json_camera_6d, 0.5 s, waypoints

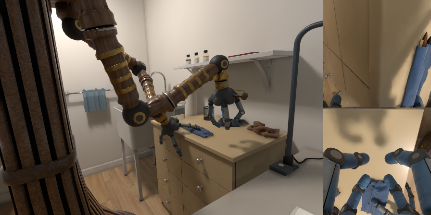R 312 77 785, 22 94 26, -94 14 30, 48, tips 0 -34 178, 34 0 179, 0 34 178, -34 0 179. L 120 197 1074, 54 63 56, 1 -67 74, 195, tips 0 137 159, 138 0 162, 0 -138 162, -138 -2 161. Base. Camera 494, -7 -98 -18
{"right": {"position": [0.312, 0.077, 0.785], "rotation": [-0.244, 0.311, -0.919, -0.945, 0.136, 0.298], "gripper": 0.048, "thumb": [0.000, -0.034, 0.178], "index": [0.034, 0.000, 0.179], "middle": [0.000, 0.034, 0.178], "ring": [-0.034, 0.000, 0.179]}, "left": {"position": [0.120, 0.197, 1.074], "rotation": [-0.839, 0.398, 0.371, 0.010, -0.670, 0.742], "gripper": 0.195, "thumb": [0.000, 0.137, 0.159], "index": [0.138, 0.000, 0.162], "middle": [0.000, -0.138, 0.162], "ring": [-0.138, -0.002, 0.161]}, "base": [0.000, 0.000, 0.000]}

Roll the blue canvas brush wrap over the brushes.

{"right": {"position": [0.312, 0.077, 0.785], "rotation": [-0.246, 0.312, -0.917, -0.944, 0.136, 0.300], "gripper": 0.049, "thumb": [0.000, -0.034, 0.178], "index": [0.034, 0.000, 0.179], "middle": [0.000, 0.035, 0.179], "ring": [-0.034, 0.001, 0.179]}, "left": {"position": [0.131, 0.195, 1.081], "rotation": [-0.841, 0.396, 0.369, 0.010, -0.670, 0.742], "gripper": 0.195, "thumb": [0.000, 0.137, 0.159], "index": [0.138, 0.000, 0.161], "middle": [0.000, -0.138, 0.161], "ring": [-0.138, 0.000, 0.161]}, "base": [0.000, 0.000, 0.000]}
